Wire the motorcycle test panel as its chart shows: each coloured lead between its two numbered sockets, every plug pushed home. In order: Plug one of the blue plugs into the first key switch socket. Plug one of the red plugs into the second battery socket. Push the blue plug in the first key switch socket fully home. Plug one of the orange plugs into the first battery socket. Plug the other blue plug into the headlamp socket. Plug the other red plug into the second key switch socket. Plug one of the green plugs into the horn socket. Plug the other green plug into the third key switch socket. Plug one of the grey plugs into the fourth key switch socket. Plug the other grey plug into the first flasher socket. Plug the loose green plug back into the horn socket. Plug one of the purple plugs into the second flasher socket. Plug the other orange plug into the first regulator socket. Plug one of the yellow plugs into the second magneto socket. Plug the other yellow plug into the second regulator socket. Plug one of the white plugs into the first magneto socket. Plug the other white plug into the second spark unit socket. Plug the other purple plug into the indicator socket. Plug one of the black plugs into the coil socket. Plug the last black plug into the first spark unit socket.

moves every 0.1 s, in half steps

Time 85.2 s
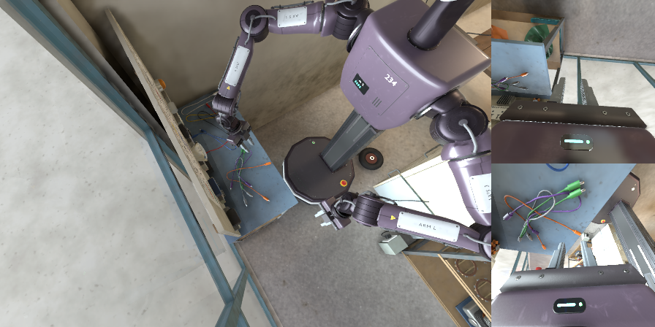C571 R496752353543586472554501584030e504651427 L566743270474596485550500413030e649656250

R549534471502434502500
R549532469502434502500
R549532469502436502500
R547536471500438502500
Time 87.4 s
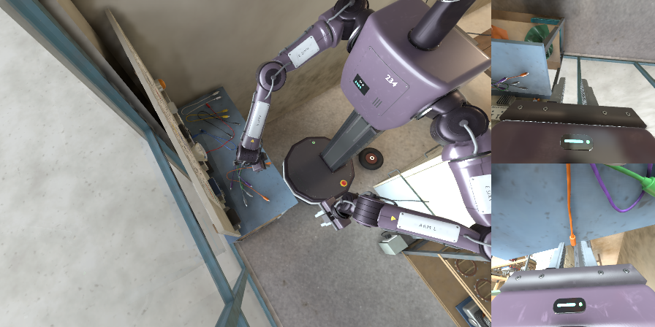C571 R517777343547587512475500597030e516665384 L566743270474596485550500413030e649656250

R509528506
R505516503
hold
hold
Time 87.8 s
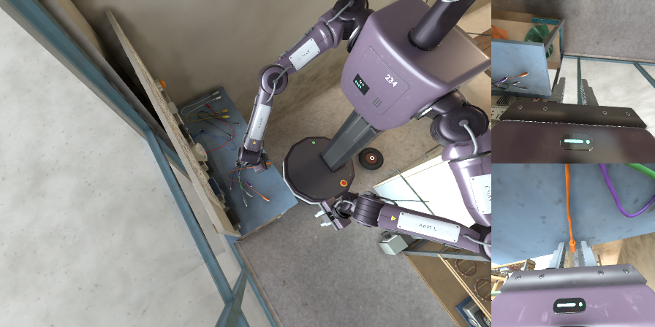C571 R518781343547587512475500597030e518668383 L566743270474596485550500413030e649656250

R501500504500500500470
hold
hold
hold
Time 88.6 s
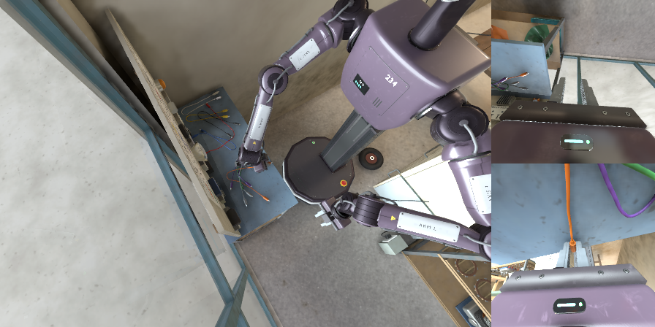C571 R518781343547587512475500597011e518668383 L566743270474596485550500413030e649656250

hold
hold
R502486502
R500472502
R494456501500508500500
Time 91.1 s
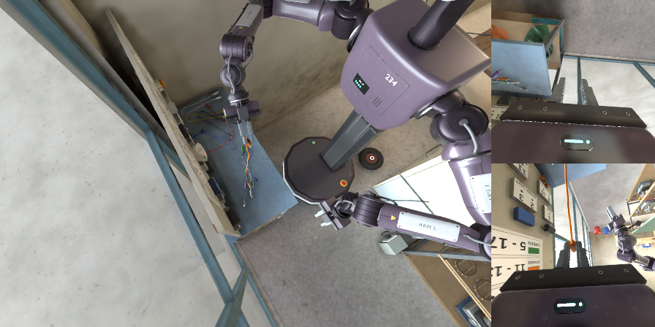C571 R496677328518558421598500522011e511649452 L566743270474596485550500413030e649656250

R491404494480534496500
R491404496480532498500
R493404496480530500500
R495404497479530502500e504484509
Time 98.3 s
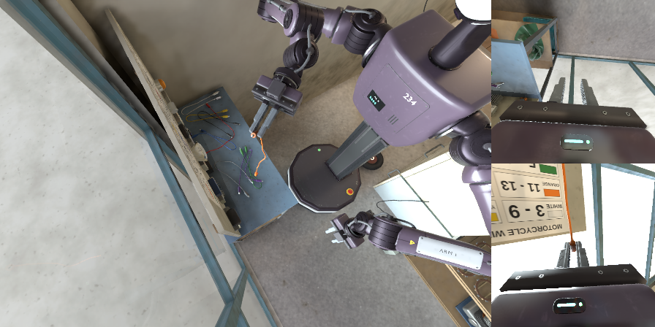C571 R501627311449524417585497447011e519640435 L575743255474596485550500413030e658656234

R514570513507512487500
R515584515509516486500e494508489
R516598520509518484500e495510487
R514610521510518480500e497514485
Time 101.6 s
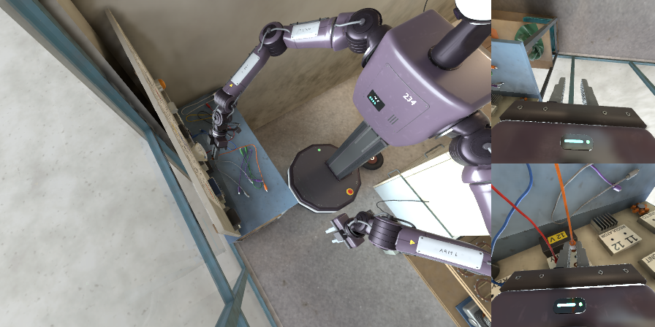C571 R453757343474580446546461420011e521669428 L575743255474596485550500413030e658656234

R500498498
hold
hold
hold
R495496495
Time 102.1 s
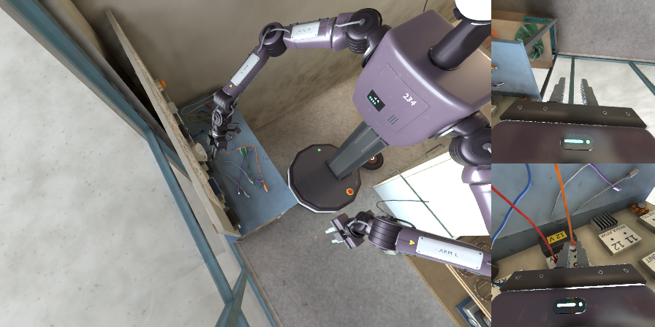C571 R453757343474580446546461420011e521669428 L575743255474596485550500413030e658656234

R488496487
R483496484
R482496488
R484496491
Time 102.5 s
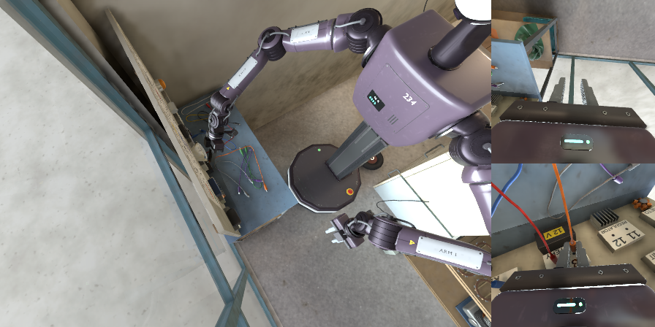C571 R449757340474580446546461420011e520670423 L575743255474596485550500413030e658656234

R487498493
R491498494
R489496494
R486498491
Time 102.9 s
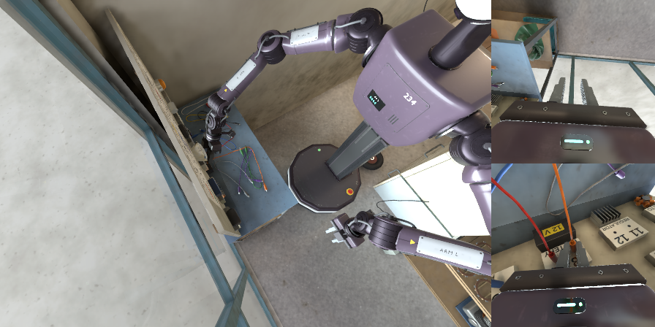C571 R447757339475581446546461420011e519670419 L575743255474595485550500413030e658656234

R484498491
R482498490
R480498488
hold
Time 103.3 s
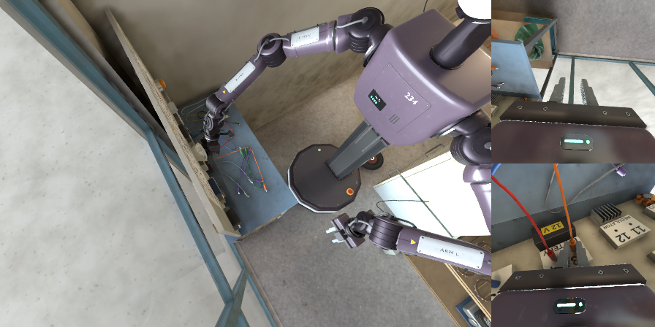C571 R446757338476581447546461420011e518670415 L575743255474595485550500413030e658656234

L500500500
hold
hold
R486496491503502496500
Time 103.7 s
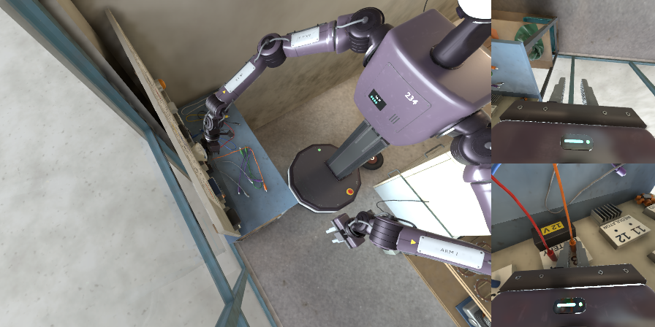C571 R446757338476581447546461420011e518670415 L575743255474595485550500413030e658656234

R486494491506500491500
R485494493500494498500
R483496493494490509500
R483498493491494516500
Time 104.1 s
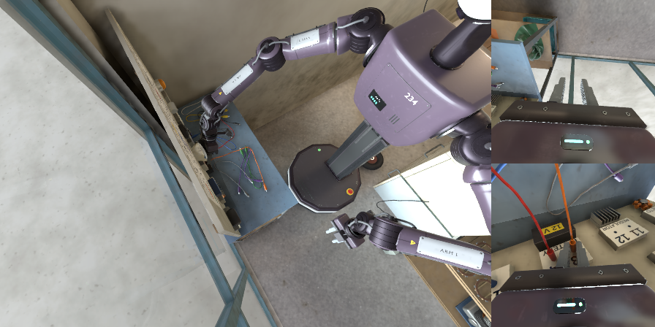C571 R446757338482583447548461422011e517669410 L575743254474596485550500413030e658656234

R483498493488500520500
R485498493488508518500
R486496491491516513500
R486496489497518505500
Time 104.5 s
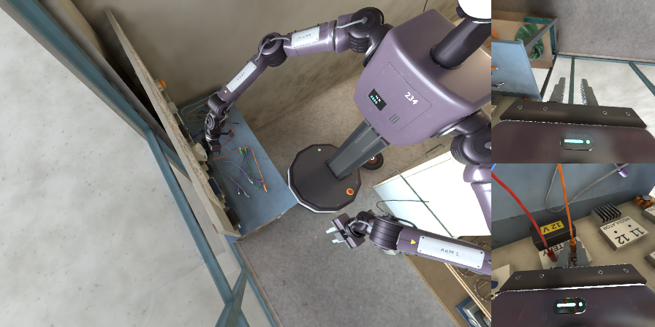C571 R446758338474578444550461423011e519672418 L575743255474595485550500413030e658656234

R486494489500518500500
R486492491504514493500
R486492491504506489500
R483492493504496491500
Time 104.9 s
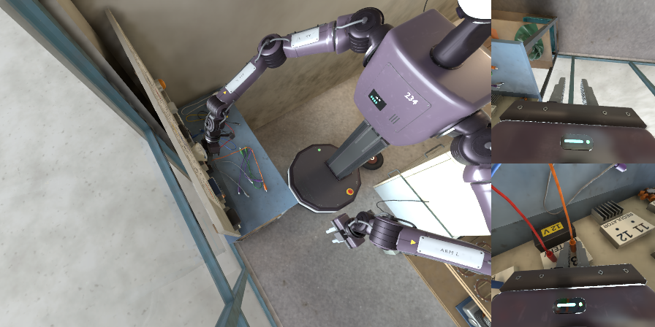C571 R446757338475583450540461417011e518671415 L575743255474595485550500413030e658656234

R483494493501490496500
R483496493494494507500
R485496493491500516500
R485496493491502514500
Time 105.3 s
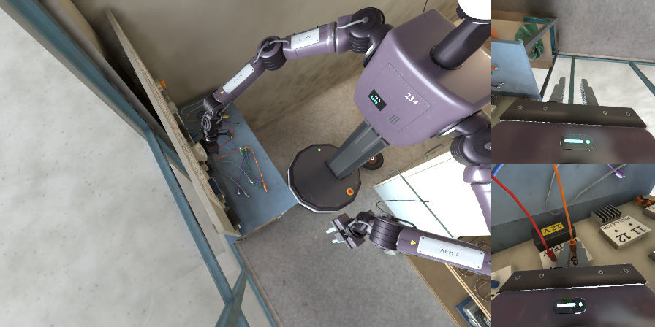C571 R446757338479583448545461420011e518670413 L575743254474595485550500413030e658656234

hold
hold
hold
R495496497
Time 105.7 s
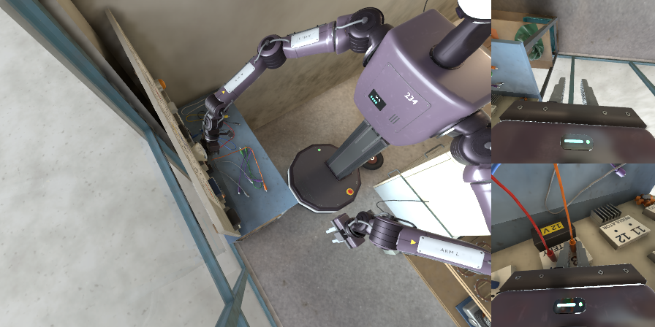C571 R446757338477581446546461420011e518671415 L575743255474595485550500413030e658656234

R504496503e502496523
R505494503
hold
hold
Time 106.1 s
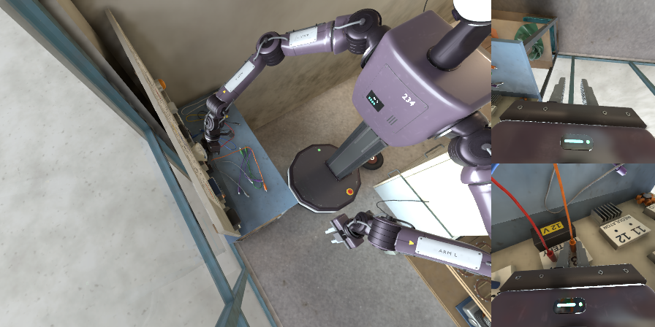C571 R446757338475580446546461420011e519670418 L574743254475596485550500413030e658656234

hold
R504494503500500502513
hold
hold
R505494503
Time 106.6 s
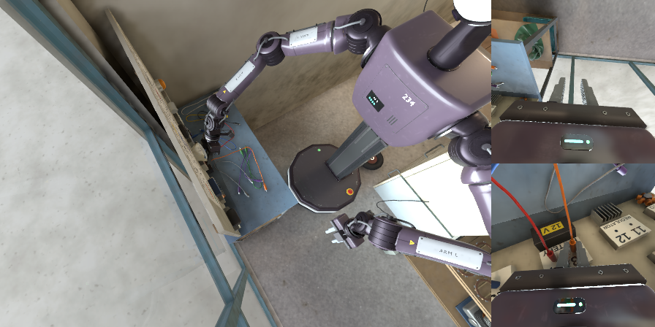C571 R446757338474580446546461420011e519670418 L575743254474596485550500413030e658656234

hold
hold
R501498504
R511486515
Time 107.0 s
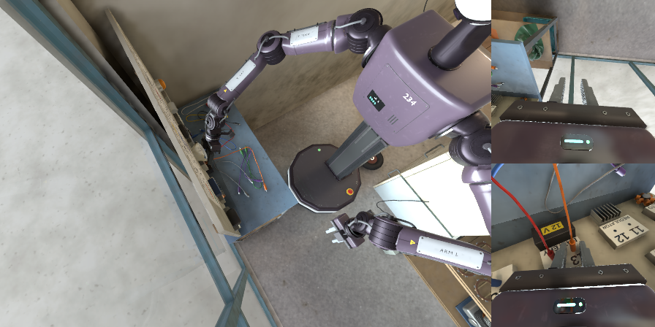C571 R446757338474580446546461420024e519670419 L575743255474596485550500413030e658656234

R525470528500500500506
R548458544
R566454556
R582466559
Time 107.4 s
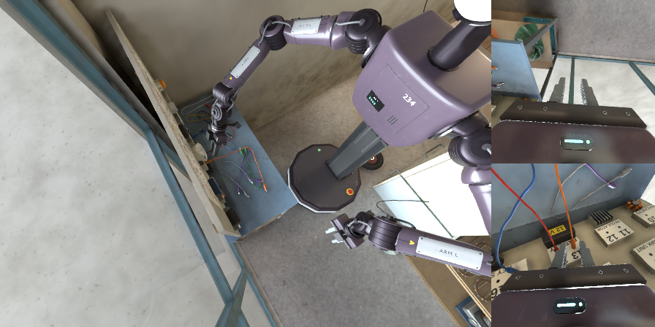C571 R455749347474580446546461420024e523666436 L575743255474596485550500413030e658656234

R589478555
R581486545
R566488536
R548492524
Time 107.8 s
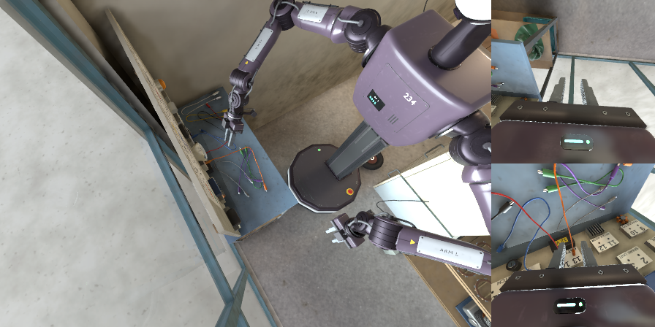C571 R472745357474580446546461420030e532660452 L575743255474596485550500413030e658656234

R533496517
R516496509
hold
hold
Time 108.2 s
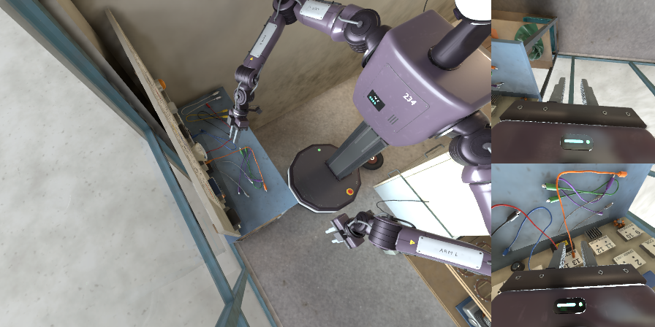C571 R477744360474580446546461420030e534658455 L575743255474596485550500413030e658656234

hold
R500498500
R486496497501502504500
R463494490502504513500
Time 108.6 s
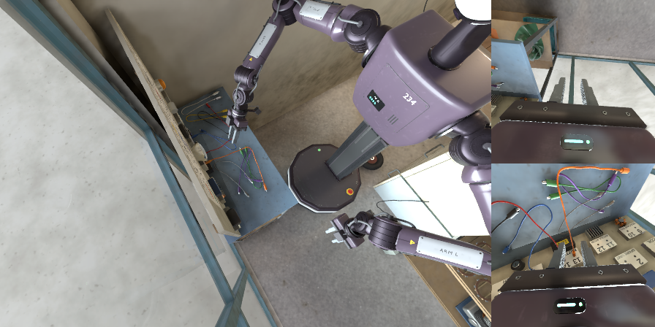C571 R474744359471580447546463420030e533659454 L575743255474596485550500413030e658656234

R440492486502508521500
R419490486503512527500e491536474
R404488493504518529500e496552471
R400496508507524528500e499558467
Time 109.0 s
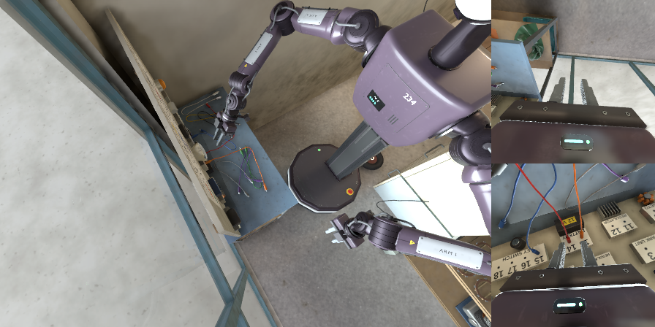C571 R455742357451573453543474414030e532666449 L575743255474596485550500413030e658656234

R402504529511532527500e505562466
R412516552514538521500e511566466
R428532573516540511500e519566467
R451548590518540504500e522562470
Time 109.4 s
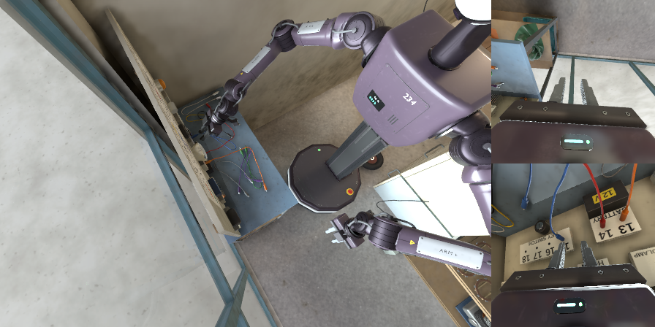C571 R438746367434570474524487404030e534679442 L575743255474596485550500413030e658656234

R474558599517538497500e526556475
R493560595516534493500e527548479
R505550578514526493500e522538482
R510534553511518494500e515524487
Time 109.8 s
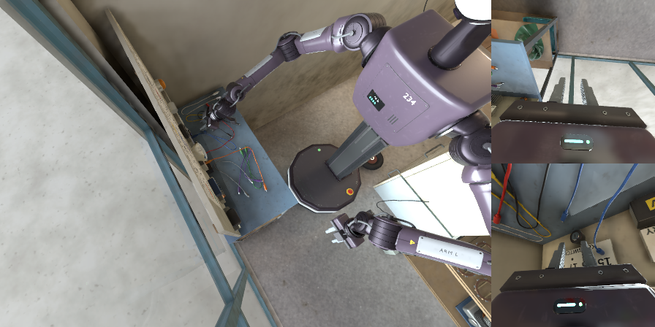C571 R435760388434575500498499400030e540689439 L575743255474596485550500413030e658656234

R507516526
hold
R504500501
hold
hold
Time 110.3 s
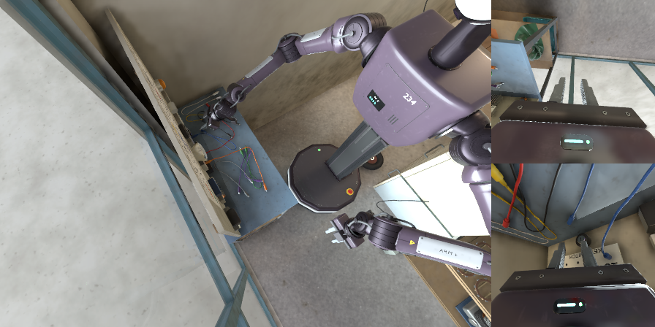C571 R436762390434575503496500400030e541690438 L575743255474596485550500413030e658656234

hold
hold
R502496498
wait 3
R494526501500502498504
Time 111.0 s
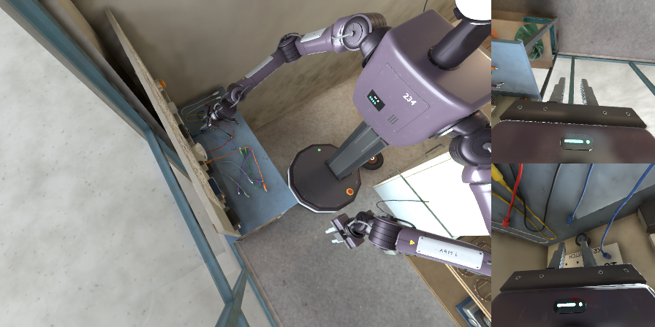C571 R436761389434575503496500400030e540690438 L575743255474596485550500413030e658656234

R487554502499502496500
R485568501
R485566503500500498500
R491552502500500498500
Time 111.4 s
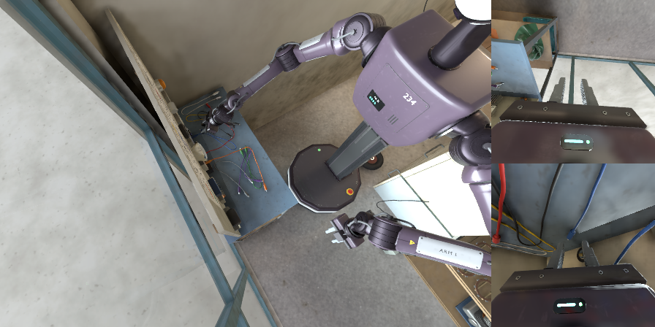C571 R433773389436577503495500400034e538694428 L575743254474596485550500413030e658656234

R498534500
R504516501
R504502501
hold
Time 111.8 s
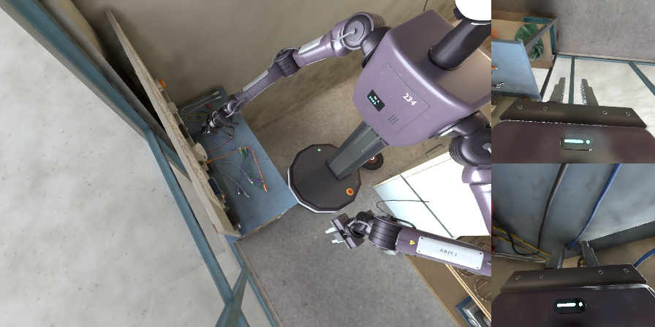C571 R432780389437577503495500400034e537695424 L575743255474596485550500413030e658656234

R502498502500500500466
hold
hold
hold
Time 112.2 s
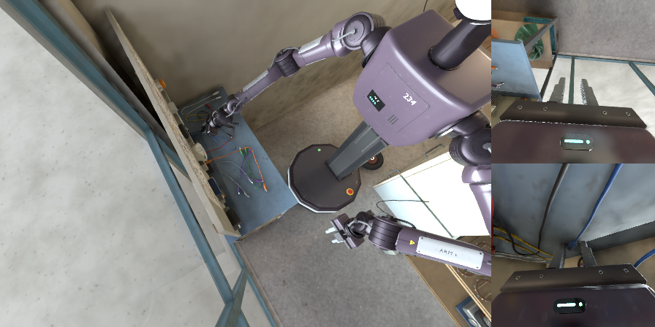C571 R432780390437578503495500400022e537695424 L575743254474596485550500413030e658656234

hold
hold
hold
hold
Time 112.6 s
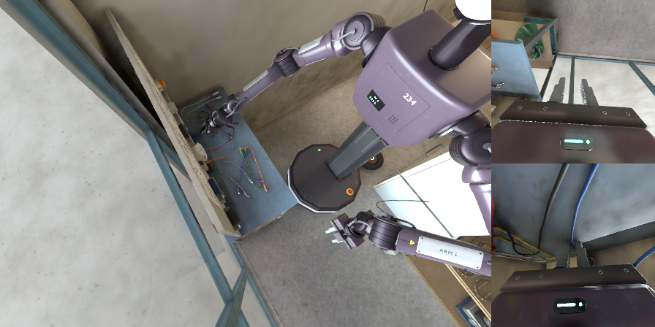C571 R432780390437578503495500400011e537695424 L575743255474596485550500413030e658656234

R521482498
R541462498
R558438497500498500500
R566416495500494500500e527476579
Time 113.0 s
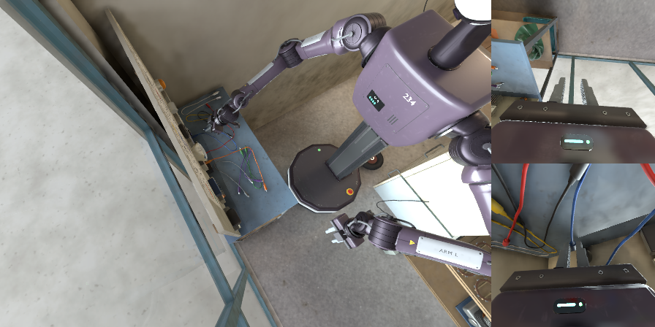C571 R441770389437577503496500400011e542694435 L575743255474596485550500413030e658656234

R565400491500488502500e521464578
R556394487500484502500e517460565
R552392484500482502500e514460554
R553392482500480502500e511460547
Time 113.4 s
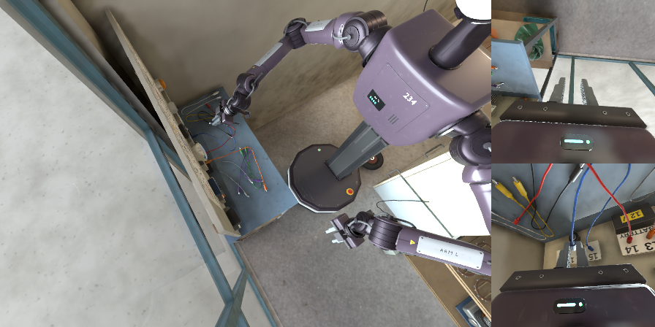C571 R453747386435576494509500400011e547685451 L575743255474596485550500413030e658656234

R558396475500478502500e507460538
R560402465500476500500e499464526
R562422445500470500500e496482509
R561448422500466500500e492506490
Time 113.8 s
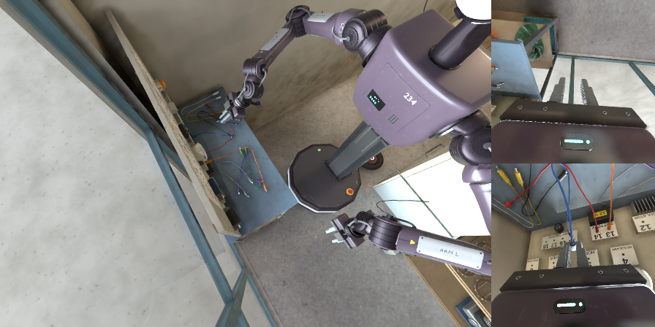C571 R467729376437576481529500404011e548677458 L575743255474596485550500413030e658656234

R541476400500468500500e482538458
R513496386500472498500e468558426
R485508383501480496500e458558404
R467510391501486496500
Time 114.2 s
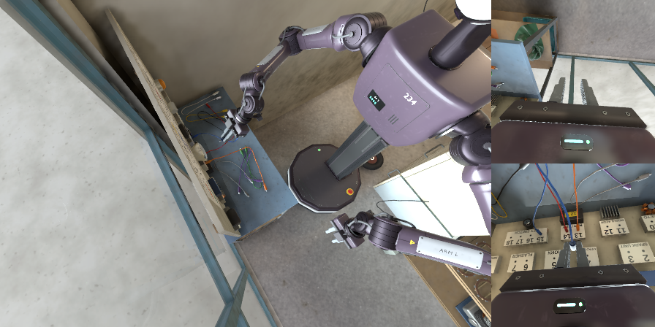C571 R467728351443577471546500411011e541687444 L575743254474596485550500413030e658656234

R457508412500490498500
R454506436500494498500
R461504461
R471504482
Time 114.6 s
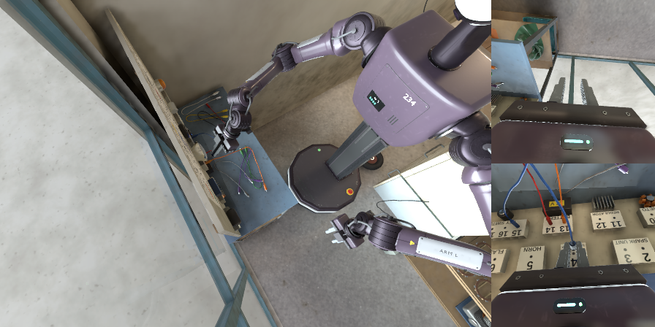C571 R457730338446578469550500413011e534690427 L575743254474596485550500413030e658656234

R484502497
hold
hold
hold
hold
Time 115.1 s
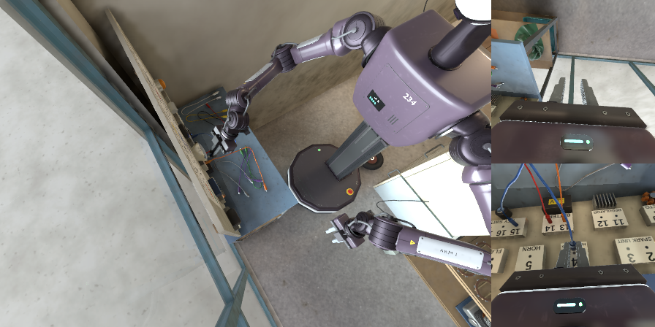C571 R456730337445578469549500413011e534690426 L575743254474596485550500413030e658656234

hold
hold
R501500504
hold
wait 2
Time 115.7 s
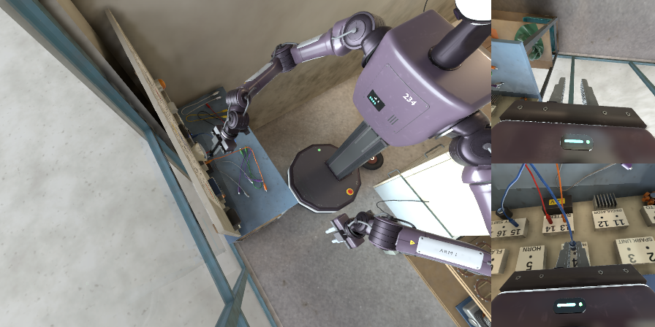C571 R456731338445578469549500413011e534690426 L575743254474596485550500413030e658656234

R495498497500498502500
R487498491
R484498491
R482496490
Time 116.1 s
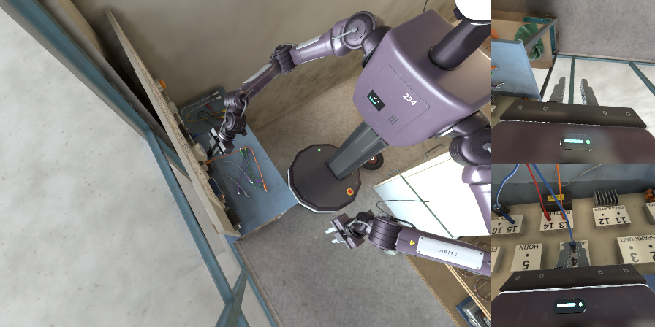C571 R453731336445577468550500413011e533690424 L575743254474596485550500413030e658656234

R484496491
R487498491
R489498494
R491498496
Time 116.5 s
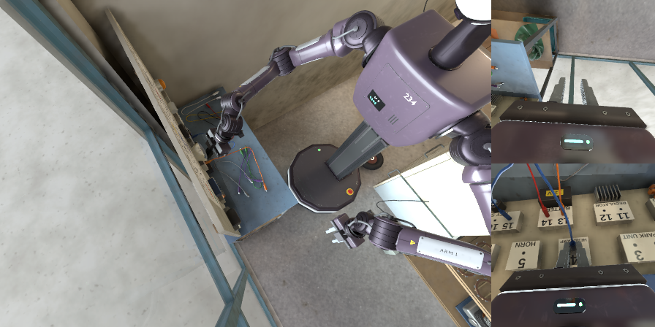C571 R450730334445578469550500413011e531689421 L575743255474595485550500413030e658656234

R487498493
R484498491
R482498490
R482498490
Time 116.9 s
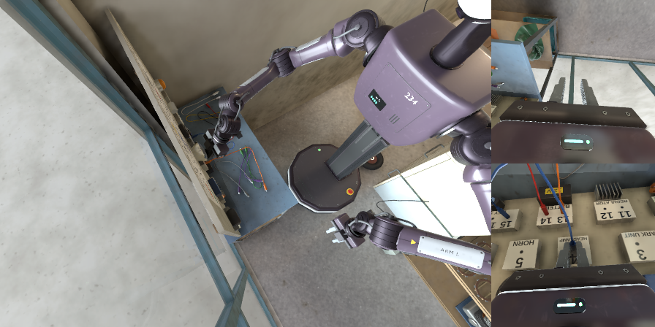C571 R449731333446578469550501414011e530689418 L575743255474595485550500413030e658656234

R487498493
hold
hold
hold
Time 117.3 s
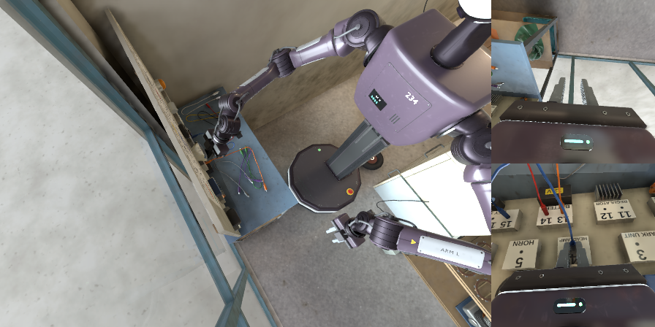C571 R449730333446578469550501414011e530689418 L575743255474595485550500413030e658656234

R485496493501502496500
R485496493504500491500
R485496493500494498500
R485496495494488507500
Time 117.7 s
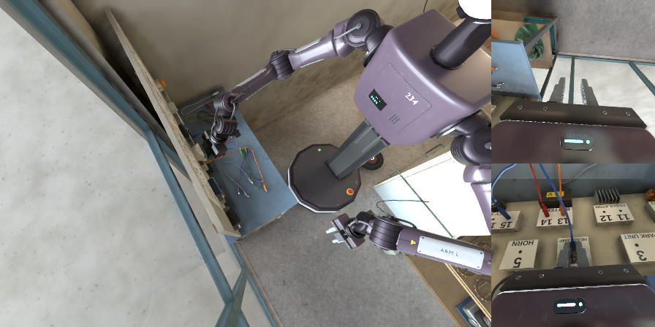C571 R448731333451582470553501415011e528688414 L575743254474595485550500413030e657656234

R485498495489492514500
R485498495486498520500
R485498493488506518500
R487498493491514513500
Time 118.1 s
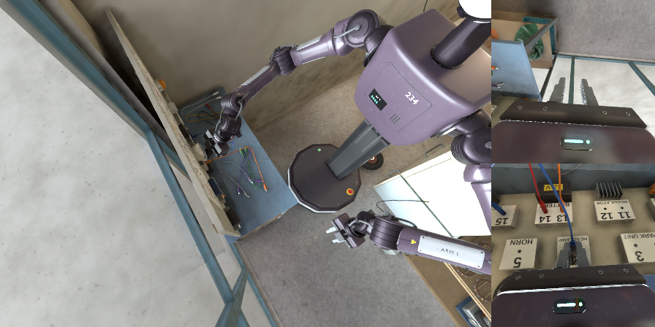C571 R448731333443575466553501415011e531689421 L575743255474595485550500413030e658656234

R487498491495518505500
R487496491498516498500
R487494491502512490500
R487494493504504489500
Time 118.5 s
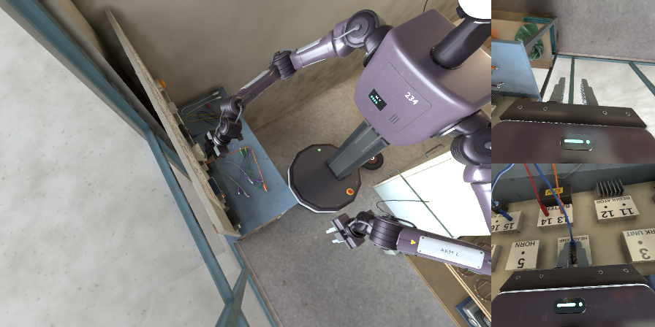C571 R448731333445579473545501411011e531690416 L575743255474595485550500413030e657656234

R487494493502494490500
R487496495499488496500
R487496495495492505500
R487498495491498514500
